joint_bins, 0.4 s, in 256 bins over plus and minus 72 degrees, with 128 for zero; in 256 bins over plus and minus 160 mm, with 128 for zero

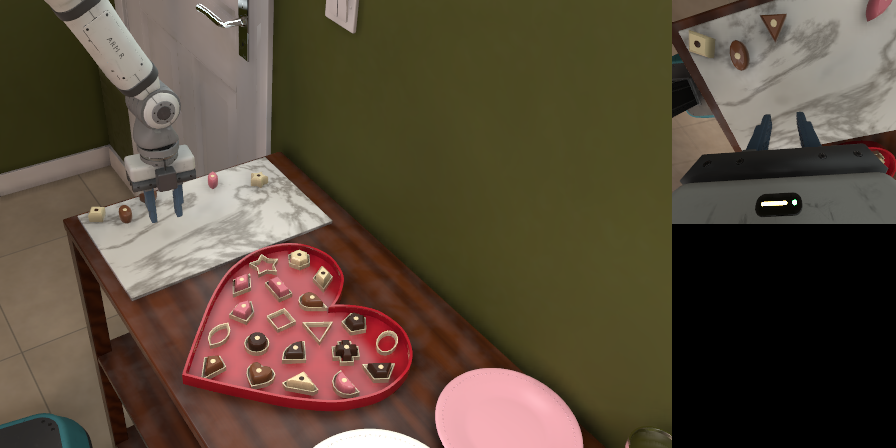R joints -11 28 126 -2 26 -79, 474 76 852, 1 -1 -100, 100 3 1, 35. Torso joints 482. Base. Camera 270 -938 1657, 38 68 -63, 90 -43 8

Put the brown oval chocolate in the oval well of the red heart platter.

108 128 136 128 119 152 82 128 128 128 128
